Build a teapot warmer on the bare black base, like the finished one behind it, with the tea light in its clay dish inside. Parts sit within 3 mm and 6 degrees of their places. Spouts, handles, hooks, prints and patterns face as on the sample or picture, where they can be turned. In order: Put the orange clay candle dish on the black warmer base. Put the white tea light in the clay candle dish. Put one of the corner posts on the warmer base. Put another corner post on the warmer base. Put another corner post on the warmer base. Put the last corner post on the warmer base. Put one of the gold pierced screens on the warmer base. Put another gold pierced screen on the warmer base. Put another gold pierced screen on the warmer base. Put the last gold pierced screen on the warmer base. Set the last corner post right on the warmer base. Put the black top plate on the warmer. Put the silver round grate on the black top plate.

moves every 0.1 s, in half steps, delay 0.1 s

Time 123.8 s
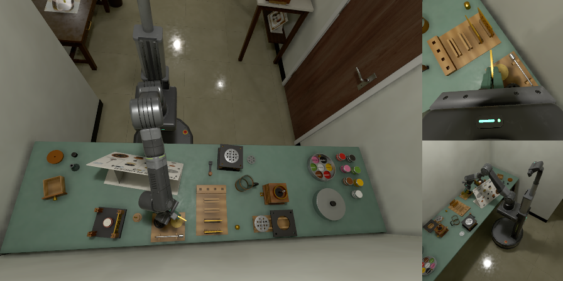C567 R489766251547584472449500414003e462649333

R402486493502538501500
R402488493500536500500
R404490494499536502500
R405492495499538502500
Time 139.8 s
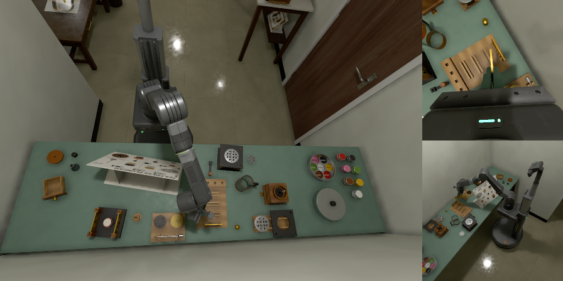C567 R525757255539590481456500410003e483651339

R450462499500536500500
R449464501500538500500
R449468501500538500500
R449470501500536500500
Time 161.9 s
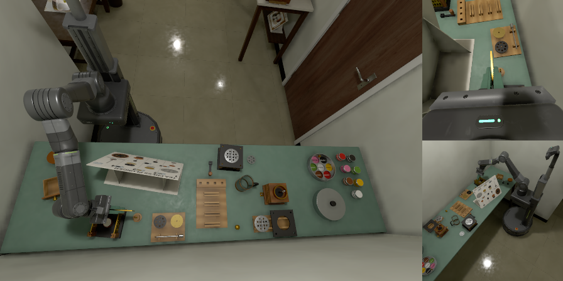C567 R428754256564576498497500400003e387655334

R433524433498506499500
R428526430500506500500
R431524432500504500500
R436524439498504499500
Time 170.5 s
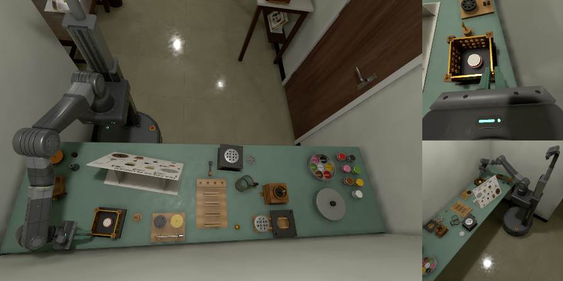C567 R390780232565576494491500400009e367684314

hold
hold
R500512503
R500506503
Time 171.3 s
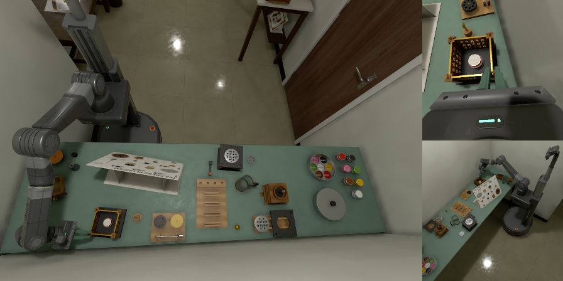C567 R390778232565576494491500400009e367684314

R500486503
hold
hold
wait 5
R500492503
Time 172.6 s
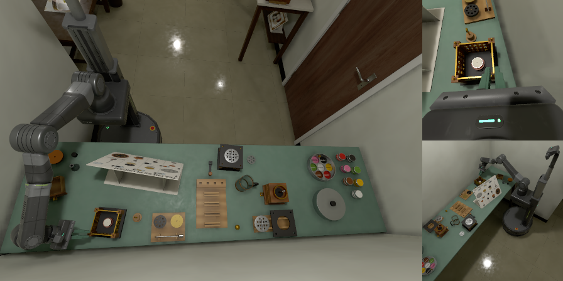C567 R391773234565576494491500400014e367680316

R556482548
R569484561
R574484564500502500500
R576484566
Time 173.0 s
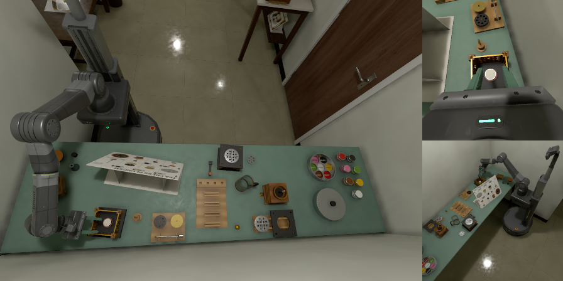C567 R404769244565576494491500400043e373669322

R574484564
R563488556
R549492545500500500500
R531496529
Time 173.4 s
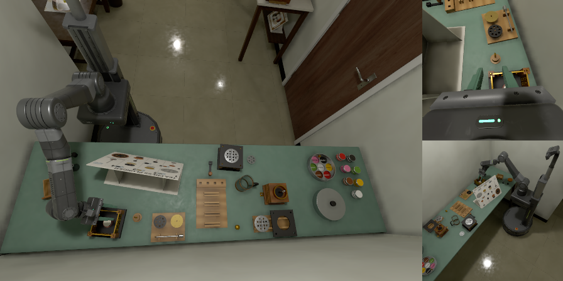C567 R419766257565576493490500401043e382659330

R516496515
hold
hold
hold
hold
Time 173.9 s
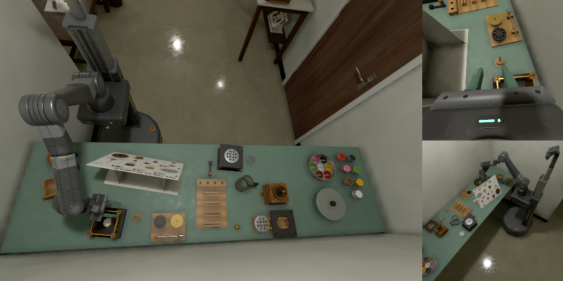C567 R422766260565576493490500401043e384656333

hold
R499500502
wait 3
B500502500
B501507500
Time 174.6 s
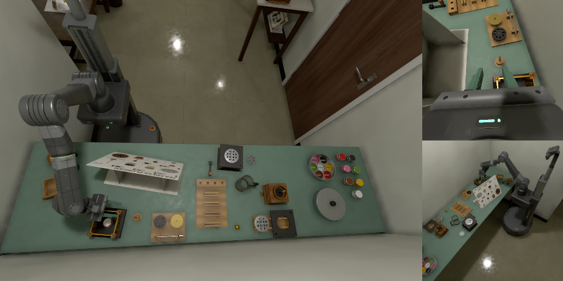C567 R422766260565576493490500401043e384656332

B501514500
B502521500
B502528500
B503535500
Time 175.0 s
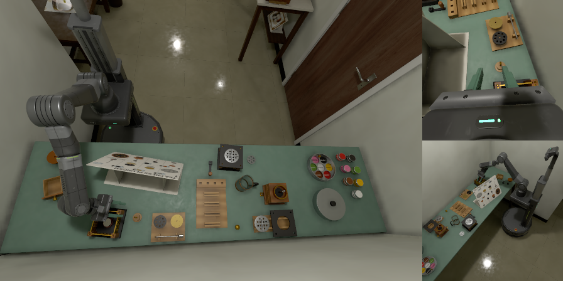C567 R429766260565576493490500401043e390656332

B503541500
B503547500
R500498503 B504552500
B505556500
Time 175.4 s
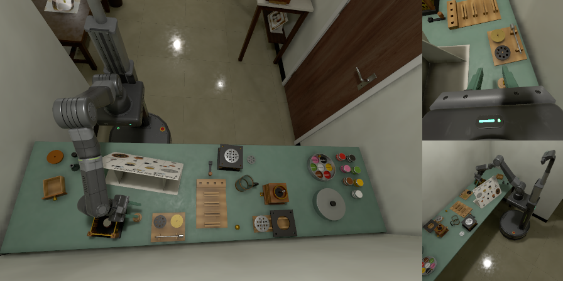C567 R448766259565576493490500401043e407656332

B505560500
B505564499
B505566499
B505568500
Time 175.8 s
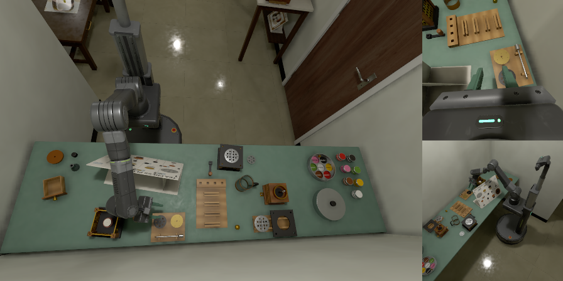C567 R476766258565576493490500401043e434656331

B505569500
B506570500
B506569500
B505568500
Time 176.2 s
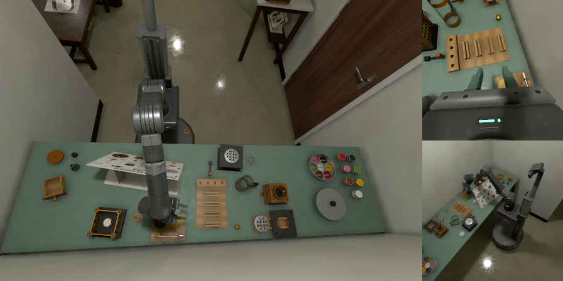C567 R507766257565576493490500401043e465656329

B505566500
B505564500
B505561500
B504556500
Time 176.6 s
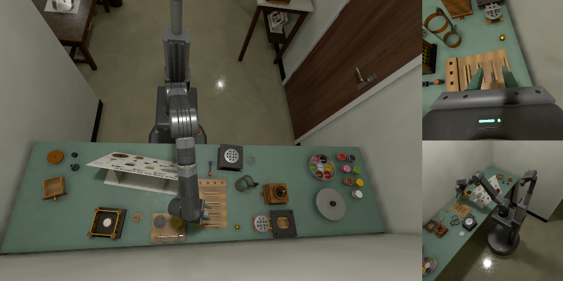C567 R536766255565576493490500401043e495656328

B504551500
B504546500
B503541500
B502535500
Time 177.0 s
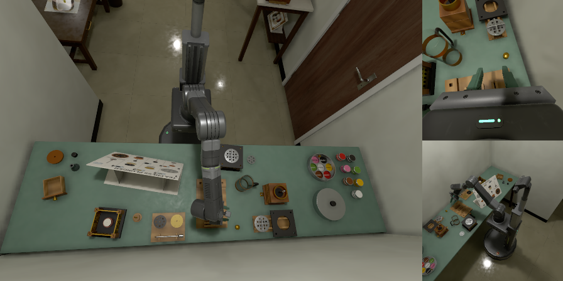C567 R559766255565576493490500401043e518656327

B502528500
B502521500
B501514499
B501507499
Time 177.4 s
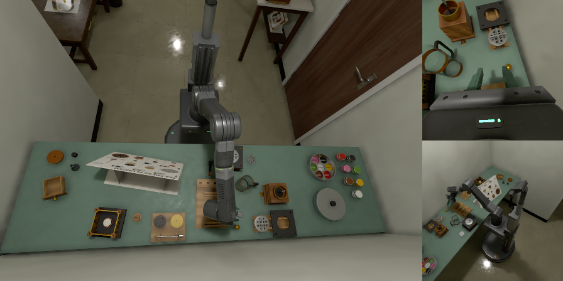C567 R570766254565576493490500401043e531656327

hold
hold
hold
hold
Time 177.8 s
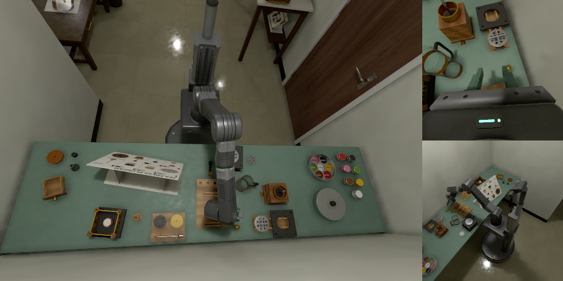C567 R571766254565576493489500401043e533656327

hold
R503496502
R510494500
R527498498
R546506495
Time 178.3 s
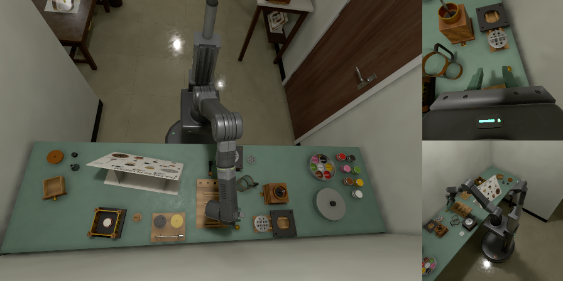C567 R573765254565576493489500401043e534656327

R566514493
R583520488
R594526489498502499500
R600528488
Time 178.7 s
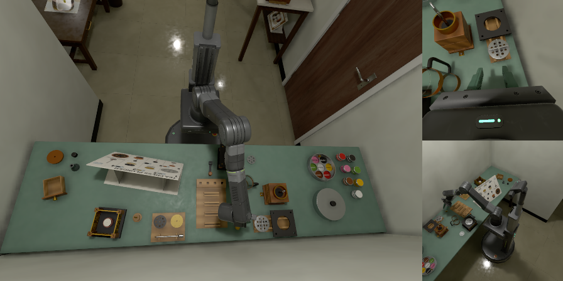C567 R589769251565576493489500401043e541660325

R600528488500502500500
R599530485500502500500
R599530485500502497500
R600528488500502497500
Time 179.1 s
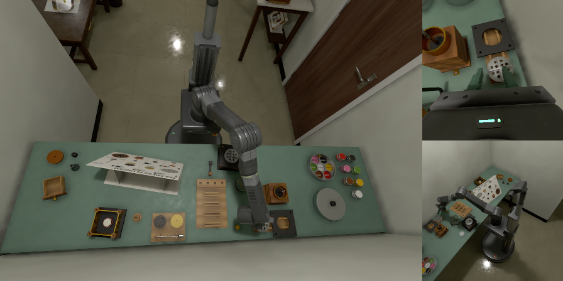C567 R612776248565576492488500401043e555669323

R600528488498504499500
R598528487
R594528486
R584526489
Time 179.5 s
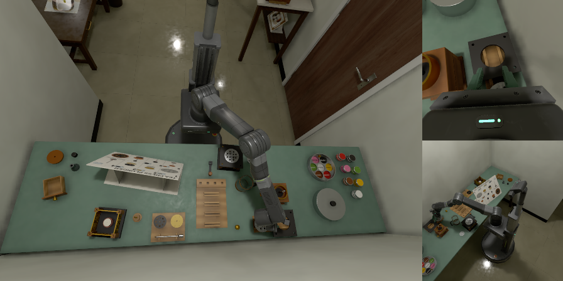C567 R634783245565575491486500401043e568681321

R564524491
R545520494498502499500
R522514497
R509508502
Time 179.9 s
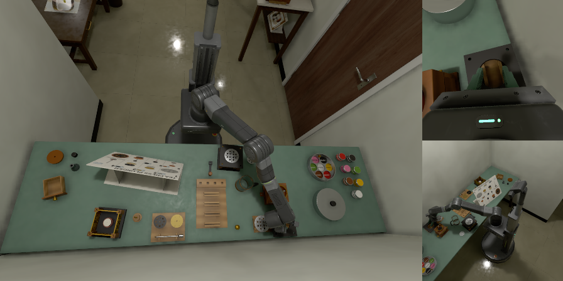C567 R648789243565575491486500401043e576693321

hold
hold
R497498500
hold
hold
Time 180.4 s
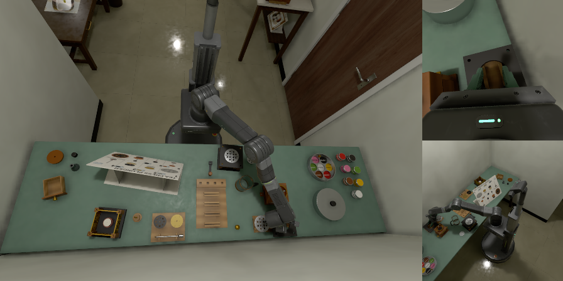C567 R648790243565575490485500401043e577694321

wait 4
R499504502
R502510501501498498500
R502518501
R499518502
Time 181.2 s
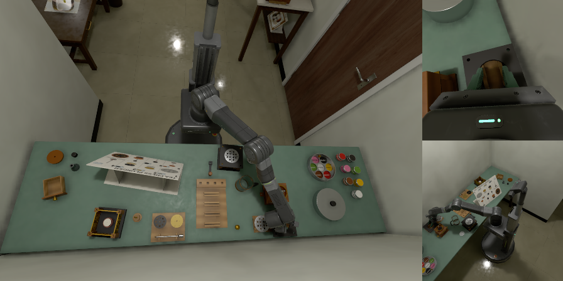C567 R649792243566575491486500401043e577696320

R498514503
R499508502
R499504502
hold
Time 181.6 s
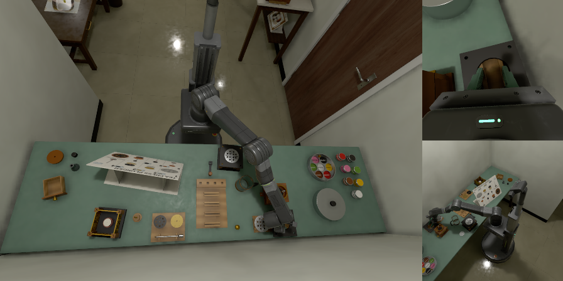C567 R649795243566575491486500401043e578699320

hold
R497498500498500499521
hold
hold
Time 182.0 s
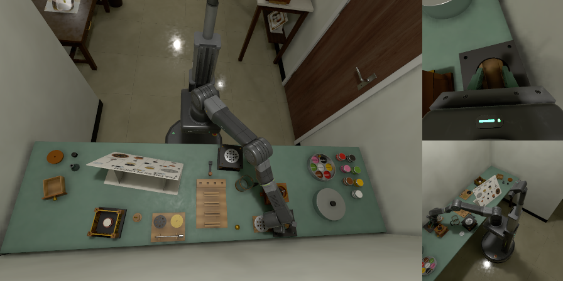C567 R649795243566574491486500401044e578699320

hold
hold
hold
R499494504
R499490504
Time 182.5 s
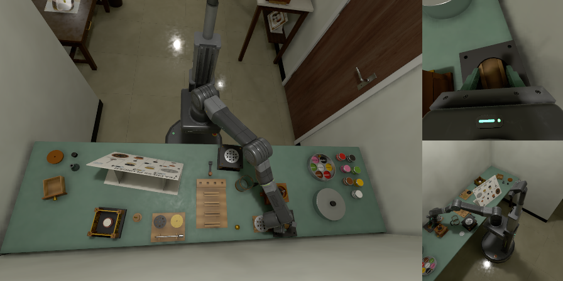C567 R649795243566574491486500401061e577699319

R499476502
R497460500
R488440503
R476426509
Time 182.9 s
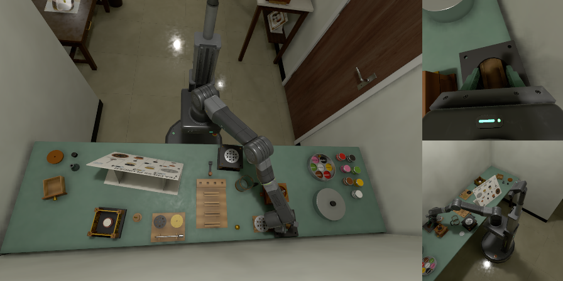C567 R649791243566575491486500401061e577696320

R461414515500500500500
R448410518
R437410520
R429414521
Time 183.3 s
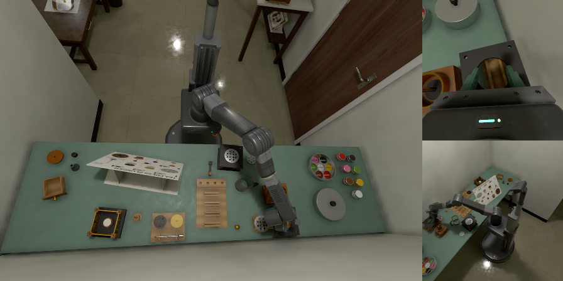C567 R637770247566575491486500401061e569675326

R425416523
R420420522
R417424522
R414428520
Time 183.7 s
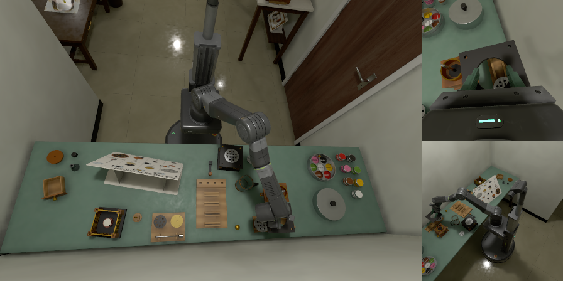C567 R623755251566575491486500401061e560662331

R413430519
R410434519
R405438518
R404442517
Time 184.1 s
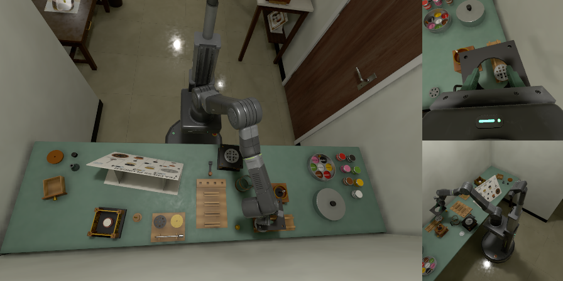C567 R601739255566575491486500401061e545647340

R401448515
R397452512
R397456509
R396462508
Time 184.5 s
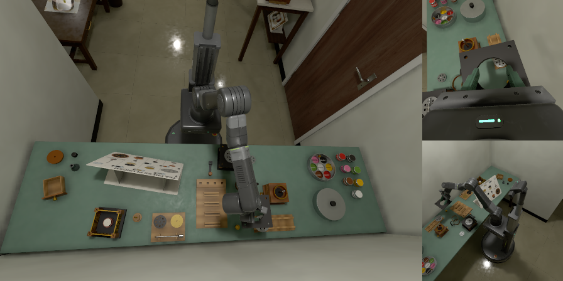C567 R581730257566575491486500401061e537641344

R394466504500506500500
R392472500500514500500
R390478499500518500500
R388482498498522499500
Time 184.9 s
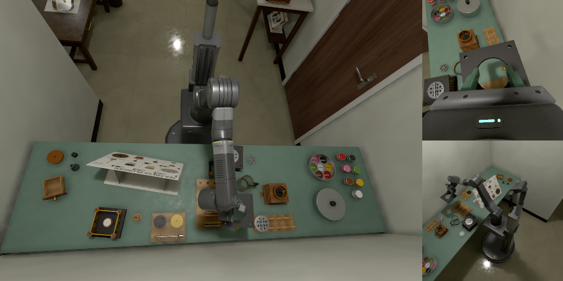C567 R555724257565575485478500403061e524636350

R390486496498524499500
R389490493500526500500
R389494490500528500500
R389500490500530500500
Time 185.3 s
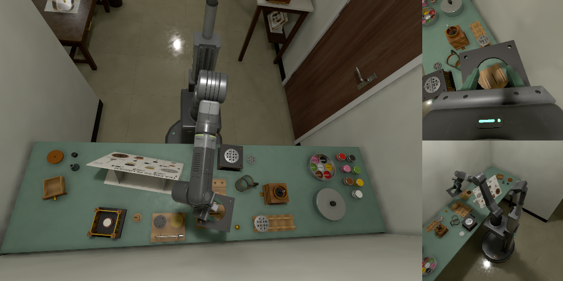C567 R533722256561575474461500408061e517635352

R390504492500532500500
R389506490500534500500
R389510490500536500500
R390512489500536500500
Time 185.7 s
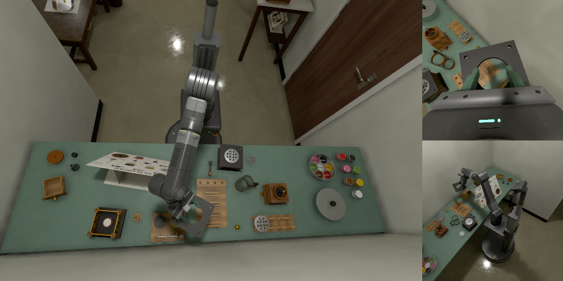C567 R505724253551575458436500423061e507635354

R392516490500536500500
R392518490500538500500
R392522490500538500500
R392524490499538502500
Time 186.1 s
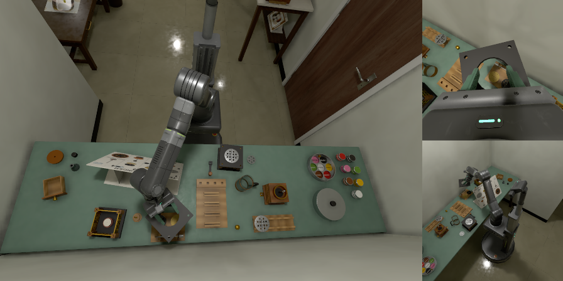C567 R483729250539575446419501442061e501636353

R392528493499538502500
R394530494500536500500
R394532494500536500500
R394534494499536502500
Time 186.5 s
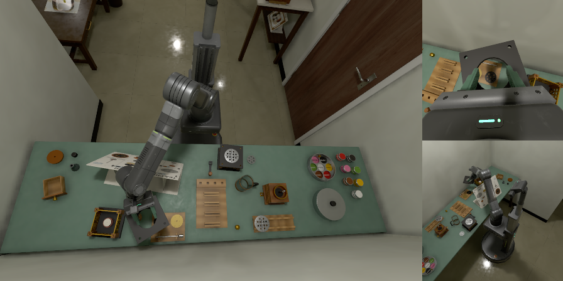C567 R455737248520575437404501470061e491642349

R398538495499534502500
R400540496500534500500
R400544496500532500500
R401548497499530502500
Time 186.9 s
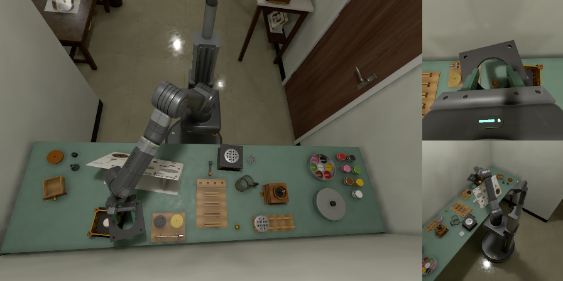C567 R435746246505575434400501493061e484647345

R404552500499528502500
R410554499500526500500
R417560500500522500500
R428564498499520502500
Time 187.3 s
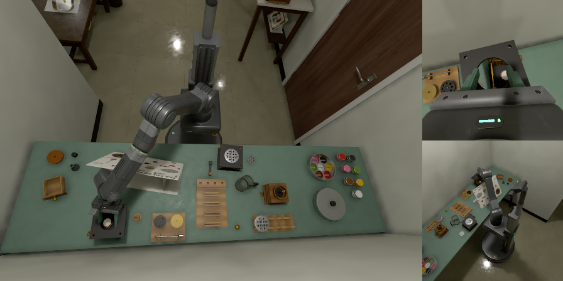C567 R413759245491575434401501514061e474658339

R446558501499516502500
R470548500499510502500
R487532500499506502500
R497516500
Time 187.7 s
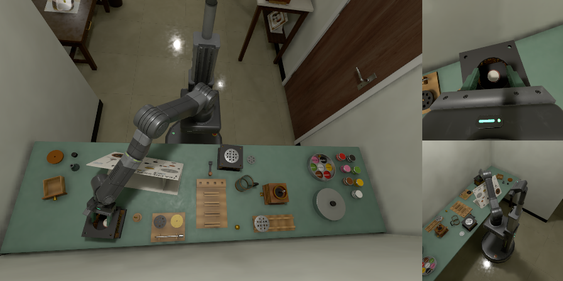C567 R402773245484575436403500525061e466670333

hold
R503496502
hold
hold
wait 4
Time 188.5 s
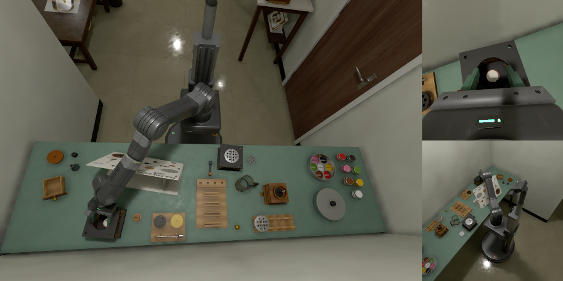C567 R402774245484575436403500525061e466671333

hold
R504500498
R506506495500498500500
R506510495
R504510498
R503510502
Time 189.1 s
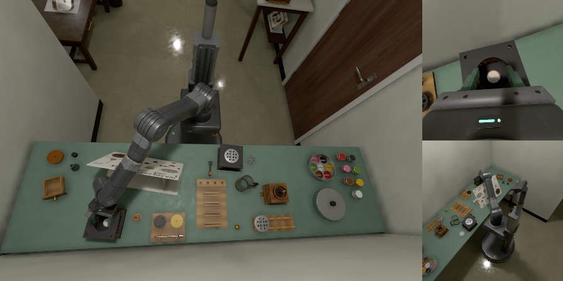C567 R403776244484575436403500524061e466673332

R503508502
R503506502
R500506503
R500502503
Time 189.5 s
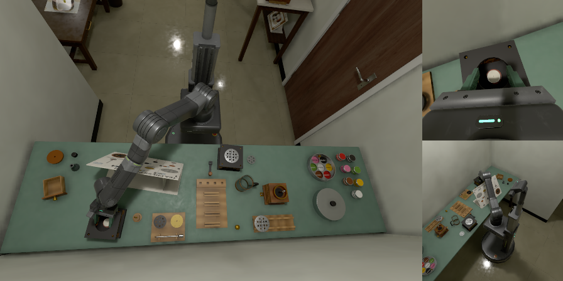C567 R403779244484575436403500524061e465674331

hold
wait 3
R505500504
hold
hold
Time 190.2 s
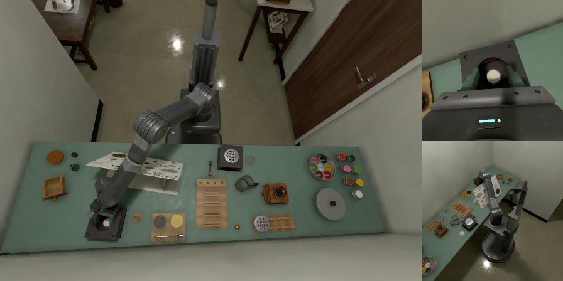C567 R403779244484575435403500524061e465675331

hold
R503500502500498500490
R503500502500498500490
R503500502501500498490
hold
R502498501500500500497
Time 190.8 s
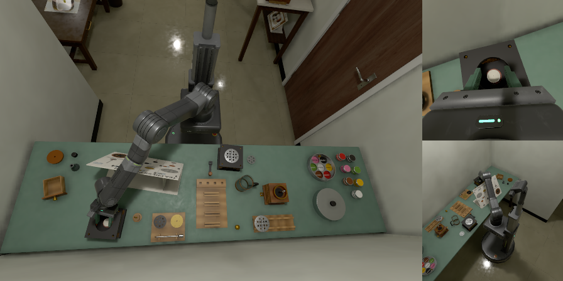C567 R403780244484575436403500524051e465675331

hold
hold
hold
hold
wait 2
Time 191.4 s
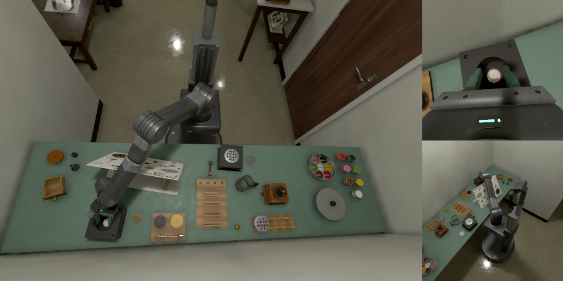C567 R403780244484575436403500524048e465675331

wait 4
R502494501
hold
hold
hold
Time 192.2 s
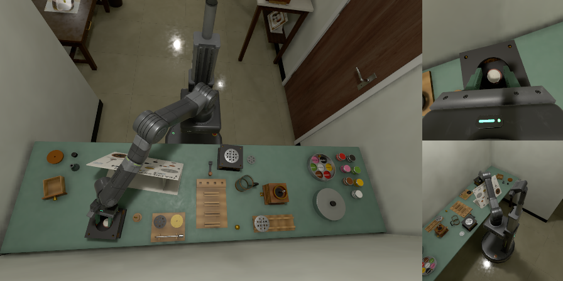C567 R403779244484575436403500524048e465675331

R502492501
R503482502499500502540
R505464504499500502540
R510446503500500500540
R529430502501498498536
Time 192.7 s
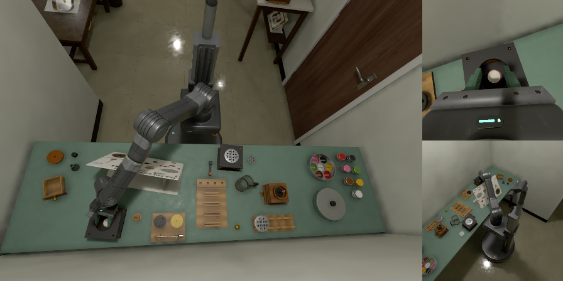C567 R403776244484575435403500524060e466672332

R547422501
R567422501500498500500
R580428501502496501500
R590438501503496500500
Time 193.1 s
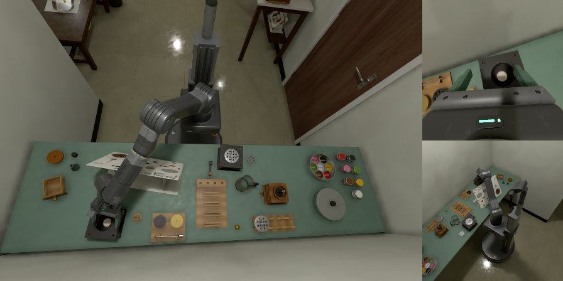C567 R413760244485575435403500523096e475660336

R596446500
R600452501501496498500
R603456501503496500500
R604462499503496500500
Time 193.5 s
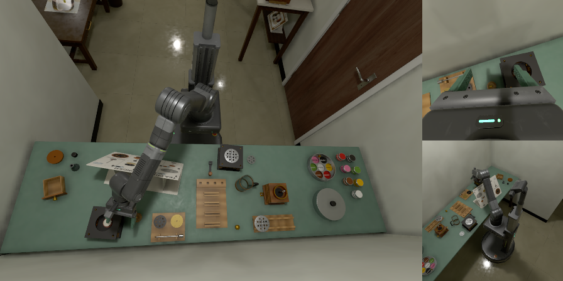C567 R434747244487576436402500520096e488648341

R607468499503496500500
R606474500503496500500
R607476499501494498500
R610480498501494498500
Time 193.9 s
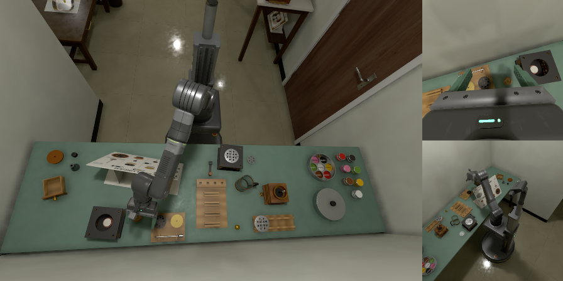C567 R457740243489577438401500517096e501641346

R610486498503494500500
R610492498503494500500
R608496500503496500500
R610498498503496500500
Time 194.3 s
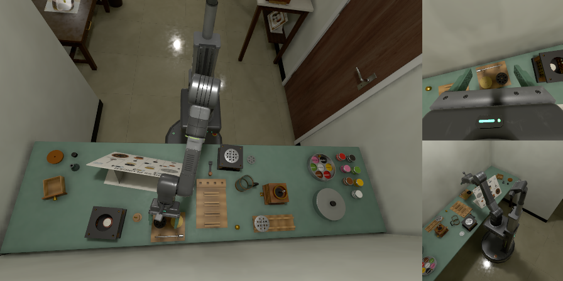C567 R481737243492579439401500513096e512637349

R610500498503494500500
R610506498503494500500
R607508499501496498500
R607512499501496498500
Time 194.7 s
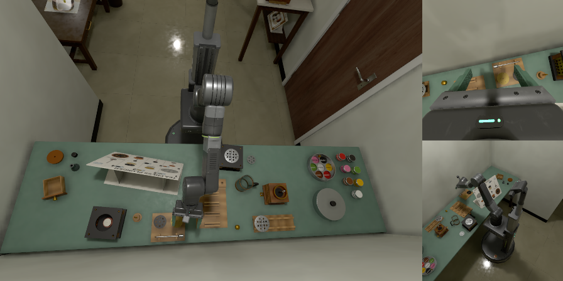C567 R506738242494580440400499509096e523636350

R608516500503494500500
R607520502503494500500
R606522500503494500500
R604524502
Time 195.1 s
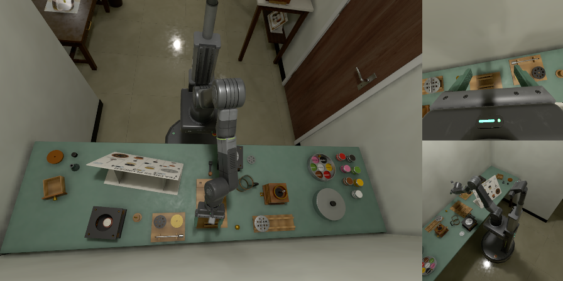C567 R530742242496581442400499506096e533638349

R604526502501496498500
R603530503502494497500
R602534502
R600534504503496500500
